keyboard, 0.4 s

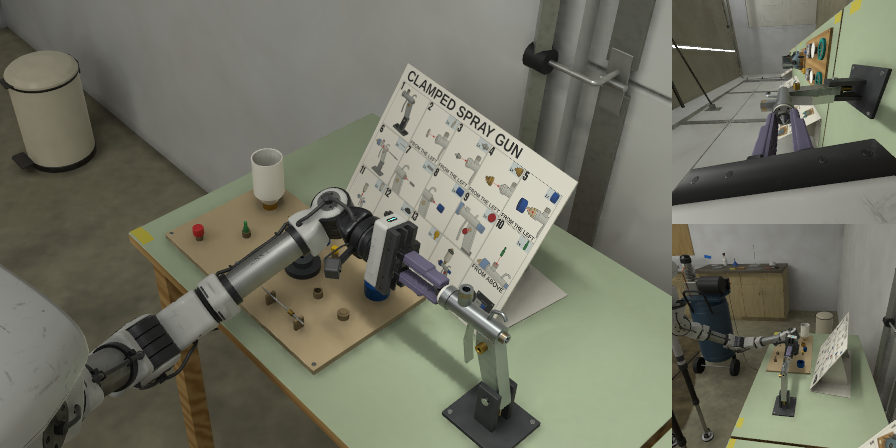R 140 863 863, 66 0 -75, -14 98 -12, 18. Base. Camera 1030, 0 65 76, 100 1 0

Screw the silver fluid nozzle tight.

> i30 l35 x10
